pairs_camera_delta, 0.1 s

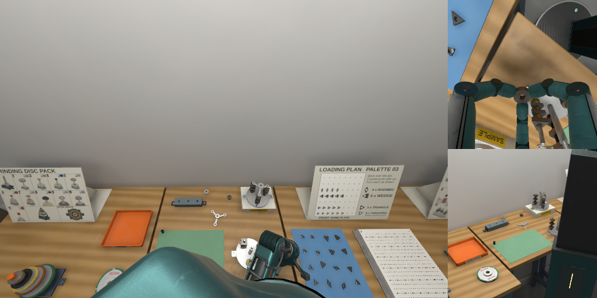R 222 454 691, 0 69 72, -100 6 -5, 21, tips 0 -19 136, 16 9 136, -16 9 136. Base. Head 50 46. Camera 1729, 0 -69 -72

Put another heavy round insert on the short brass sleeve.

position x=-34 y=-25 z=-31 rotation rx=-0.5 ry=-2.8 rz=-2.9 grip=-15 thumb thumb_x=+0 thumb_y=+4 thumb_z=-2 index index_x=-6 index_y=-4 index_z=-4 middle middle_x=+7 middle_y=-3 middle_z=-4 | base forward=+0 left=+0 turn_left=+0.0 | head pan=-0.1 tilt=+0.0
